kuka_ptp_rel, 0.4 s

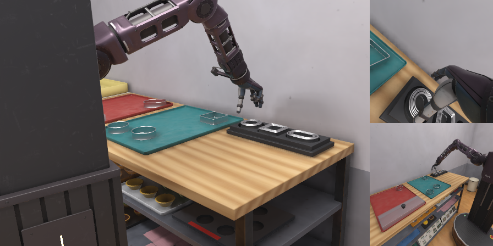R joints 23 119 -86 84 82 -18 77, 139 -716 89, -1 0 -100, 15 -99 0, 81, tips 13 -11 103, 20 89 104, 5 90 105, -8 33 54, -18 34 48. Torso joints 615. Base. Camera -842 104 428, 83 -48 -29, -51 -86 -5

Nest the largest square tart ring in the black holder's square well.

PTP_REL {A1 -3.53, A2 -8.15, A3 20.32, A4 -3.29, A5 -6.04, A6 -17.30, A7 3.18}
SET_little({little_x 0.0, little_y 0.3, little_z 1.3})
